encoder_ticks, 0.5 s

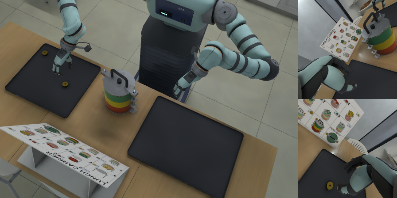R joints 110 83 -97 108 -135 74 -122, 602 -321 137, 0 0 -100, 93 -35 0, 36, tips 12 15 104, 20 64 105, 6 64 105. L joints 76 70 -31 119 107 -100 66, 531 183 225, 1 0 -100, -89 45 -1, 22, tips 13 -22 105, 21 -56 105, 6 -57 106. Torso joints 135. Base. Camera 1118 222 1125, -48 -13 -87, -40 91 8
3302,2997,939,3272,509,2889,662,36,12,15,104,20,64,105,6,64,105,2911,2848,1694,3400,3264,909,2803,22,13,-22,105,21,-56,105,6,-57,106,135,0,0,2048

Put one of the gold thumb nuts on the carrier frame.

3170,2972,926,3233,429,2765,763,36,13,15,104,20,63,105,6,64,105,2912,2849,1694,3401,3264,909,2804,23,13,-21,105,21,-56,105,6,-56,106,135,0,0,2048
